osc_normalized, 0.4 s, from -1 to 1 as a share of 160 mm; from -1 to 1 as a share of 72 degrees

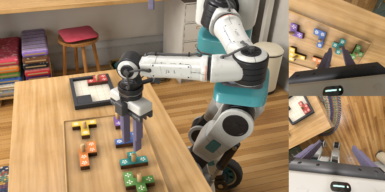R 358 -105 291, 0 0 -100, 0 -100 0, 128. L 220 580 79, 1 -1 -100, -87 49 -1, 40. Base. Camera -88 1368 767, 27 -80 -53, -95 -32 0

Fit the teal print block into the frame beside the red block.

[0.000, 0.000, 0.000, 0.000, 0.000, 0.000, -1.00, -0.057, 0.075, -0.041, 0.002, 0.000, 0.017, 0.38, 0.000, 0.000, 0.000]
